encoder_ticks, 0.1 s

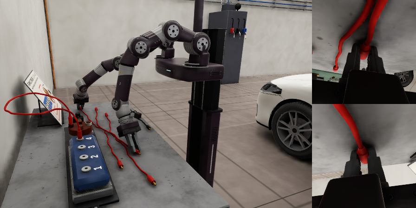R joints 12 112 -6 22 -46 50 -78, 592 -430 19, 6 -58 -81, 99 11 0, 16. L joints -3 70 34 65 -57 40 -17, 413 292 19, -16 55 -82, -96 -28 -1, 17. Torso joints 872. Base. Camera 686 1167 510, -37 -88 -29, -92 38 2
2187,3317,1981,2297,1525,2616,1155,16,2015,2840,2429,2787,1395,2505,1858,17,872,0,0,2048

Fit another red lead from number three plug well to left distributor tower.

2194,3178,2080,2402,1514,2557,1202,0,2019,2775,2467,2825,1359,2470,1910,0,872,0,0,2048
